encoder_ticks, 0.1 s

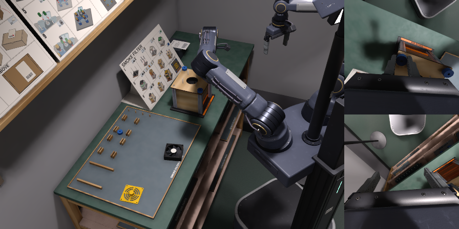R joints -23 10 10 99 -19 83 37, 362 -106 328, 0 0 -100, 0 100 0, 110. L joints 15 49 46 77 -52 81 89, 546 146 180, -1 0 -100, -77 64 0, 26. Torso joints 578. Base. Camera -674 1019 1345, 64 -33 -70, -52 -85 -7
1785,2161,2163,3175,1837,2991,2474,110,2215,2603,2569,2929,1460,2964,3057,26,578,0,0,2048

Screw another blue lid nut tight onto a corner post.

1785,2162,2163,3175,1837,2991,2474,110,2218,2606,2565,2935,1456,2955,3059,0,579,0,0,2048
